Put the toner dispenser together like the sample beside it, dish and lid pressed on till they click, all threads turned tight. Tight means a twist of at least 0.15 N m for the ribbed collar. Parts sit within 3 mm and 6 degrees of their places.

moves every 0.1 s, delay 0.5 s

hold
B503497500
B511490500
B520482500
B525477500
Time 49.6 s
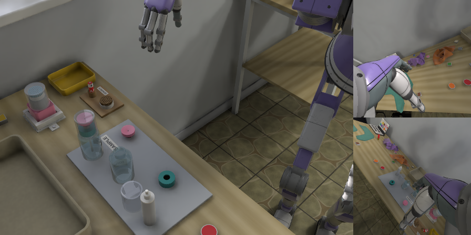C544 R494620445500600500455500411096t515488623i521606624m504606625r487607622e554565521 L564603334500600500545500589096t515512623i521394624m504394625r487393622e645585354

B525477500
B520482500
B511490500
hold
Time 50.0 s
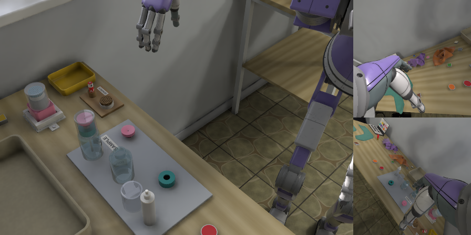C544 R489619443500600500455500411096t515488623i521606624m504606625r487607622e548565519 L559603332500600500545500589096t515512623i521394624m504394625r487393622e639585352

hold
hold
hold
hold
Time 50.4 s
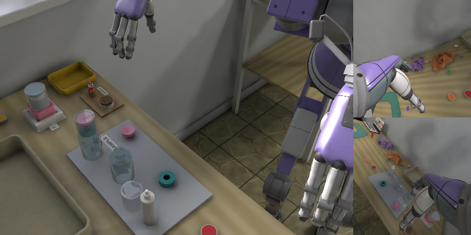C544 R477620439500600500455500411096t515488623i521606624m504606625r487607622e537565515 L547604327500600500545500589096t515512623i521394624m504394625r487393622e628585348

hold
hold
hold
Rr500497501
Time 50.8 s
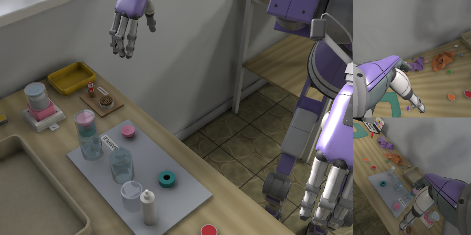C544 R478620439500600500455500411096t515488623i521606624m504606625r487607622e538565515 L548603328500600500545500589096t515512623i521394624m504394625r487393622e629585348

Ri501500500m501500500r500476499
Ri502500500m502500500r501442481
Rr502440455
Ri502500500r503461449
hold
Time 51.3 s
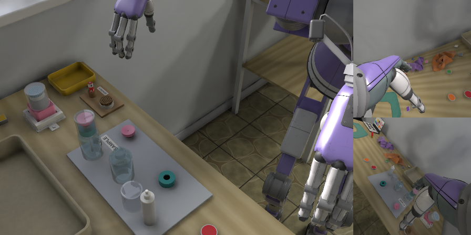C544 R478620439500600500455500411096t515488623i521606624m504606625r487606622e538565515 L548603328500600500545500589096t515512623i521394624m504394625r487393622e629585348

hold
Rr500500495
R499502496t500504501i500493501m500496500r500501496
R497507485t500509501i500488501m500491500
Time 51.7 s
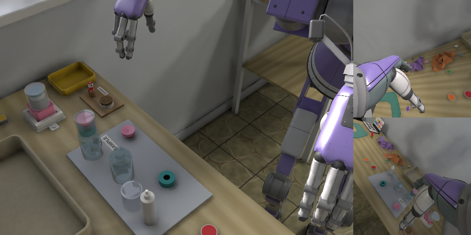C544 R478620439500600500455500411096t515488623i523605624m506606625r489541582e538565515 L548603328500600500545500589096t515512623i521394624m504394625r487393622e629585348

R494513472t500511501i500486501m500488500
R491520460t500513500i500488500m500488500
R490524453t500512500i500489500m500488500
R490527453t500513500i500489500m500488500
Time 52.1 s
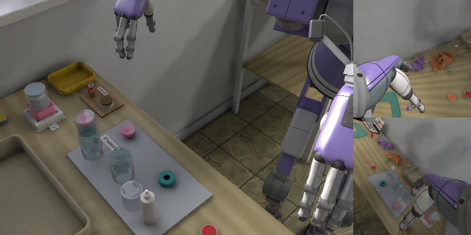C544 R478620439500600500455500411096t515488623i524604625m506606625r490540567e537565515 L548603328500600500545500589096t515512623i521394624m504394625r487393622e629585348

R490528454t500514500i500489500m501488500
R491531454t500512500i500495500m501488500
R491534455t500503500i500495500m500495500
R491538459t500502500m500495500e482499442
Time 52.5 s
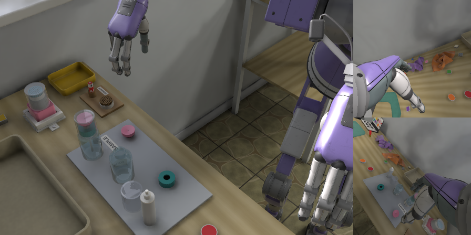C544 R474628423500600501455501411070t515504624i524587626m506591625r490540566e526561503 L548603328500600500545500589096t515512623i521394624m504394625r487393622e629585348

R493539466i500498500m500499500e485504447
R495534478t501514498i499493499m500492498r500500499e489506462
R497526488t500502500i500499500m500499500r500500501e492507475
R498517495r500500501
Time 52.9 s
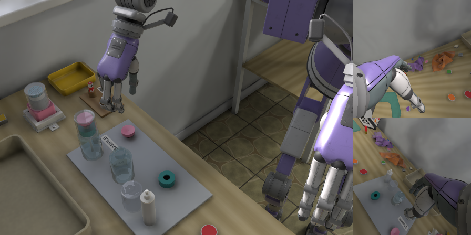C544 R470641404501600501455501411045t515517624i524577626m507577625r490540566e515559481 L548603328500600500545500589096t515512623i521394624m504394625r487393622e629585348

R500509498r500500501
R500504500
hold
hold
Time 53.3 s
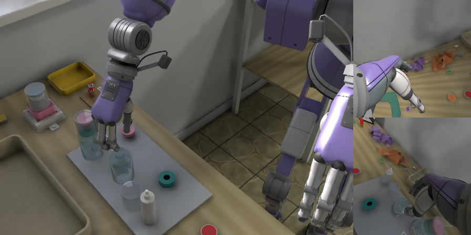C544 R468656393500600500455501411033t516524624i523571625m506572624r490540565e509562464 L548603328500600500545500589096t515512623i521394624m504394625r487393622e629585348

R500505500
R500510501
R500512501
R500510500t500504500i500496500m500497500
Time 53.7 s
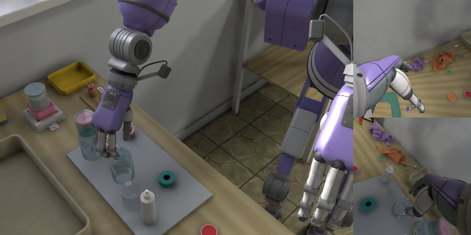C544 R467658393500600500455500411040t515519624i524574626m506574625r490540566e508563462 L548603328500600500545500589096t515512623i521394624m504394625r487393622e629585348

R500509500t500506500i500494500m500495500
R500506500i500494500m500495500
R500503500t500505500i500494500m500495500
Rt500504500i500494500m500495500
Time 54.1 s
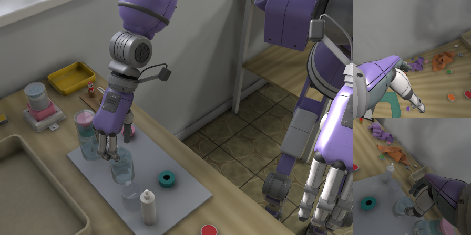C544 R467661393500600500455500411040t515519624i524574626m506574625r490540566e507564462 L548603328500600500545500589096t515512623i521394624m504394625r487393622e629585348

Rt500504500i500494500m500495500
Rt500499500m500500499
Rt501509497i499495498m500496498r500500499
Rt502520494i498492497m499492497r500500497
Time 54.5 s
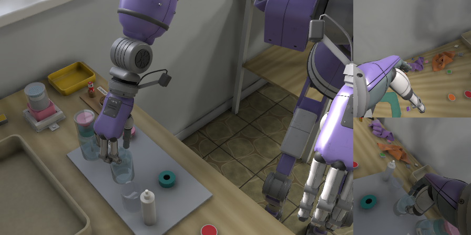C544 R467664393500600500455500411028t515525624i524567626m506569625r490540566e506565461 L548603328500600500545500589096t515512623i521394624m504394625r487393622e629585348

hold
Rt501517495i499492497m500491497r500500497
R500499500m500491497r500500497
R501492501e506492499
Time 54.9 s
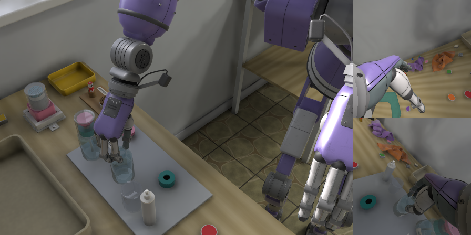C544 R467664393500600500455500411025t515526624i524563626m506567625r490540566e506565461 L548603328500600500545500589096t515512623i521394624m504394625r487393622e629585348

R505484503r500500497
R517483510
R529488519r500501497
R536496524t502518494i498491497m500490496r500501497
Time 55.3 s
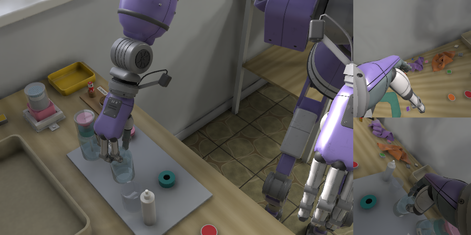C544 R467664393500600500455500411022t515528624i524563625m506567625r490540562e506565461 L548603328500600500545500589096t515512623i521394624m504394625r487393622e629585348

R538503524t502521494i498490497m500488496
R527510517t502523492i498488496m500487495r500501498
R514514509
R505512503r500501499
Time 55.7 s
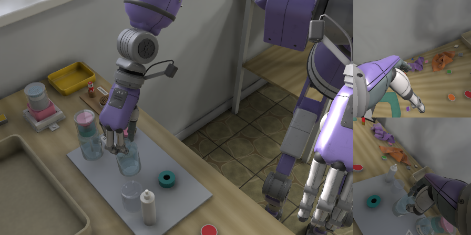C544 R474658397500600500455500411022t515528624i524563625m506567625r490541559e512558464 L548603328500600500545500589096t515512623i521394624m504394625r487393622e629585348

R502508501t503523492r500501499
R500503500
hold
hold
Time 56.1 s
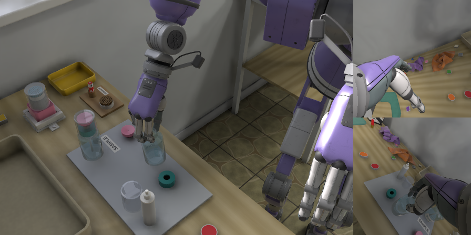C544 R486662404500600500455500411021t515528624i524563625m507566625r490542556e516555467 L548603328500600500545500589096t515512623i521394624m504394625r487393622e629585348

hold
R500500500t501512497i499494499m499493498 L499507511501499504500t500495501i500505501m500506500r500506500
R500499500t499500500i500499500m500499500 L498515524502498508500t500489501i500511501m500511500r500511500
Rt500499500i500501500m500501500 L496521535503497511500t500489501i500512501m500512500r500512500
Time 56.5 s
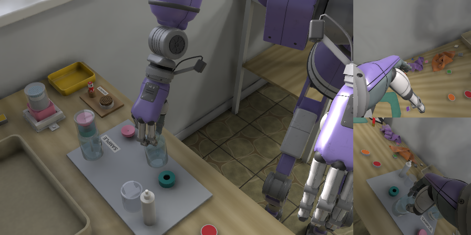C544 R486664405500600500455500411021t515528624i524563625m507566625r490543555e514556466 L548603328500600500545500589096t515512623i521394624m504394625r487393622e629585348

R500499500t500499500i500502500m500502500 L495526542504497513500t500488500i500512500m500512500r500512500
Rt500499500i500502500m500502500 L493528545505497514500t500492501i500503500m500502500r500506500
Rt500498500i500503500m500503500 L494526541504497513500t501472499i500515501m500508500r500505500e502519495
Rt500494500i500507500m500505500r500498504e498501503 L496517527503498508500t500498500i500501500m500501500r500502500
Rt500495500m500504500r500499505e497503505 L499506509t501481498i500511500m500507500
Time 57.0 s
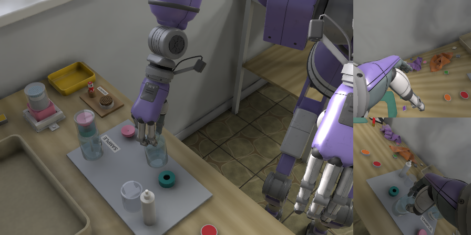C544 R487664405500600500455500411024t515527624i524563625m507567625r490543555e515556466 L547607334492600502543502590087t515504624i521403626m504402625r488401622e632590345

Rt500497500i499505500m500502500r500499506 Lt499512500i500495499m499500500
Rr500499506e498503505 Lm499500500
Rr500499505 Lt499513500m500498500
Rr500499504e498503506
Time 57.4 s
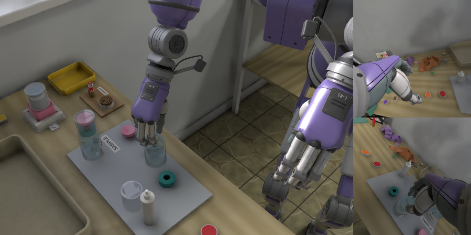C544 R487663405500600500455500411029t515525624i524566625m507570625r490543555e514556467 L544618352473596507539504592057t516485625i521415626m504411625r488410622e633597343

hold
Re498504506
hold
Re497504506
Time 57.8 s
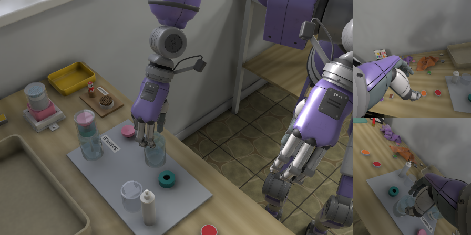C544 R487663405500600500455500411037t515521624i524572625m507573626r490541563e514557469 L544619353473596508538504592064t515492625i521413625m503412625r488411622e633598343

Re497505508
Re497505508
Re497505507
Re497504508
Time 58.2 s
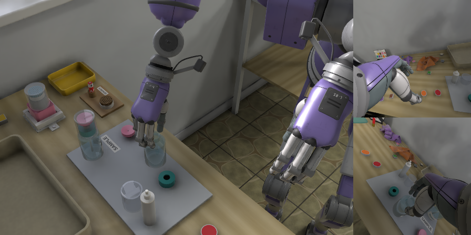C544 R487663405500600500455500411037t515521624i523573625m507573626r490540566e513558471 L544619353473596508538504592068t515494625i521412625m504412625r488411622e633598343

Re496507509
Re496509511
Re495511513
Re494513515
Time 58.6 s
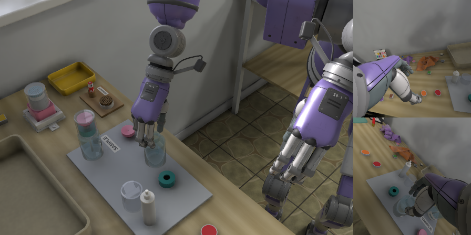C544 R486663405500600500455500411037t515521624i523573625m507573626r490540566e512560474 L544619353473596508538504592068t515494625i521412625m504412625r488411622e633598343

Re493516517
Re493520519
Re493524521
Re492527521
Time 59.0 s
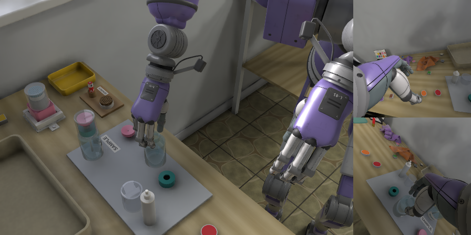C544 R486663405500600500455500411037t515521624i523573625m507573626r490540566e510564479 L544619353473596508538504592068t515494625i521412625m504412625r488411622e633598343

Re492530520
Re494530518
Re495531516
Re496528513
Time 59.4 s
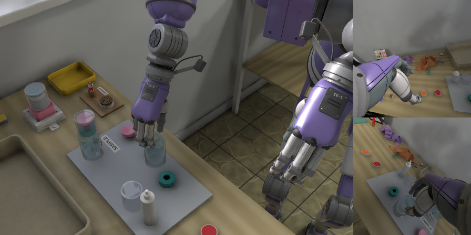C544 R486663405500600500455500411037t515521624i523573625m507573626r490540566e507572487 L544619353473596508539504592068t515494625i521412625m504412625r488411622e633598343

R500498499t500503500i500497500m500497500e497523511 L499501503500500501500
R500488497i500499500m500498500e498514504 L496512519502498506500
R500477492t501511498i500495499m499494498r500500498 L493523535503497511500
R500476477t500503500i500497500m500497500r500500501 L492527540503497513500
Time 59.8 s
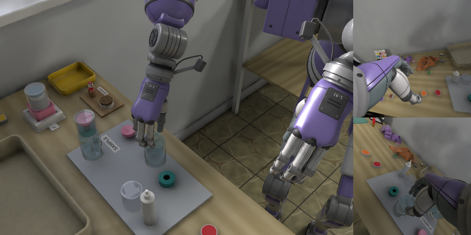C544 R486663405500600500455500411037t515521624i523573625m507573626r490540566e505585495 L544619353473596508538504592068t515494625i521412625m504412625r488411622e633598343

R499480463t501507499i500495499m500495499r500500499 L491527539504497513500
R498487458t500496501i500501501m500501501r500500501 L490525536504497512500
R498492459500501500500t500497500i500501500m500501500e485580448 L490524535504497512500
R499495457t499497501e493563439 L490523536503497512500e481521508
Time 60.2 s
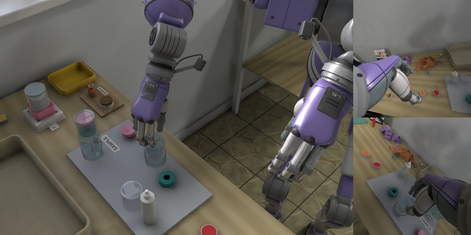C544 R487660404500600500455500411033t515523624i523571625m507571625r490540566e504592498 L543622359467594509537504593068t515494625i521412625m504411625r488411622e631601343

R500497451 L489525538503497512500e477522512
R500501450 L487528540504497513500e474527516
R501505457 L484531543505497514500e472532520
R500507471 L483531541504497515500e472535525
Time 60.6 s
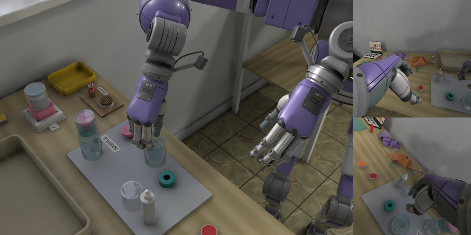C544 R486652389501600500455500411025t516528624i523568625m506567625r490540565e495621482 L539633375449585512531506595068t515494625i521412625m504411625r488411622e624612345

R499506485 L481529540504496515500e477547530
R500505493 L479530539504496514500e482559539
L476530539504497514500e489563546
R500502500 L473530536504497515500e495559549
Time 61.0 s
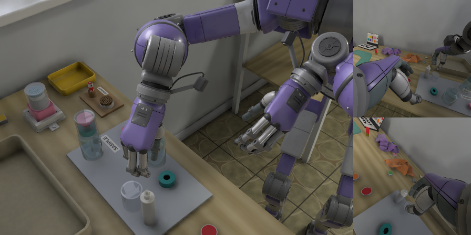C544 R485651368501600500454500411028t515526624i523569625m506568625r490540566e495635457 L533644392434573514526505596068t515494625i521412625m504411625r488411622e613624352

L468529533504496515500e498552552
L466526527504496514500e501543552
R500500500 L469521519503497512500e503532545
L475516510502498509500e504522536
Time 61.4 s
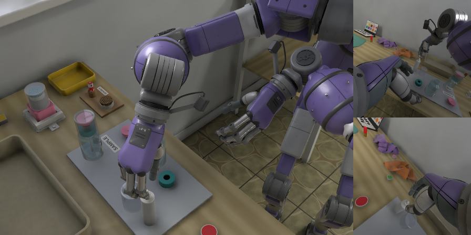C544 R485654362500600500454500411028t515526624i523569625m506568625r490540566e496636453 L524656410419557514520504598068t515494625i521412625m504411625r488411622e606646368

L483509503501499506500e503513522
L489505501e502507513
L495503499501500501500
hold
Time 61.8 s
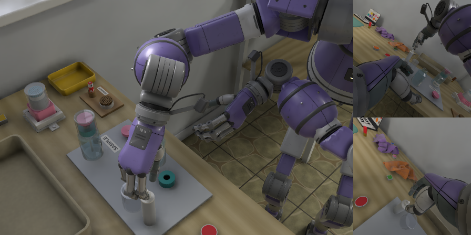C544 R485654362500600500454500411028t515526624i523569625m506568625r490540566e496636453 L511667423408538512514501599068t515495625i521412625m504411625r488411622e606665390

hold
hold
R499505499
R499510499
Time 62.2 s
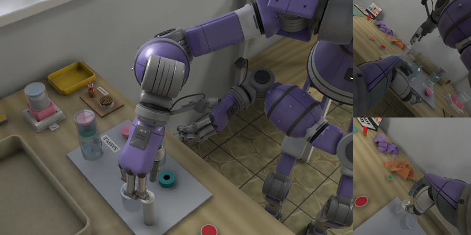C544 R485654362500600500454500411028t515526624i523569625m506568625r490540566e496636453 L504670426406531512512500599068t515495625i521412625m504411625r488411622e607668397

R500512499
R500511500t500504500i500498500m500498500
R500509500t500506500i500496500m500496500
R500506500m500496500
